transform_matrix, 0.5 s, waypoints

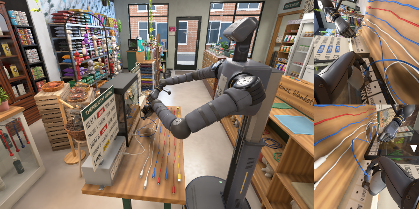R 602 -347 962, 64 0 -77, 0 100 0, 1, tips 18 35 106, 19 57 108, 6 45 62, -10 44 56, -22 42 51. L 601 -86 961, 64 0 -77, 0 100 0, 2, tips 18 -35 106, 19 -57 107, 7 -45 62, -10 -43 55, -22 -43 50. Base. Camera 388 901 1526, 10 -91 -41, -99 -11 0
right matrix: -0.766 0.000 0.642 0.602 -0.001 1.000 0.000 -0.347 -0.642 -0.001 -0.766 0.962; gripper: 0.001; thumb: 0.018 0.035 0.106; index: 0.019 0.057 0.108; middle: 0.006 0.045 0.062; ring: -0.010 0.044 0.056; little: -0.022 0.042 0.051
left matrix: -0.769 0.002 0.639 0.601 -0.001 1.000 -0.004 -0.086 -0.639 -0.004 -0.769 0.961; gripper: 0.002; thumb: 0.018 -0.035 0.106; index: 0.019 -0.057 0.107; middle: 0.007 -0.045 0.062; ring: -0.010 -0.043 0.055; little: -0.022 -0.043 0.050
base: 0.000 0.000 0.000

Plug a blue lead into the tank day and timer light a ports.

right matrix: -0.807 -0.015 0.590 0.613 -0.011 1.000 0.011 -0.346 -0.591 0.002 -0.807 0.932; gripper: 0.000; thumb: 0.018 0.044 0.102; index: 0.020 0.048 0.103; middle: 0.006 0.046 0.062; ring: -0.010 0.044 0.055
left matrix: -0.797 0.015 0.604 0.614 0.015 1.000 -0.006 -0.085 -0.604 0.005 -0.797 0.933; gripper: 0.000; thumb: 0.019 -0.044 0.102; index: 0.020 -0.049 0.102; ring: -0.010 -0.044 0.056
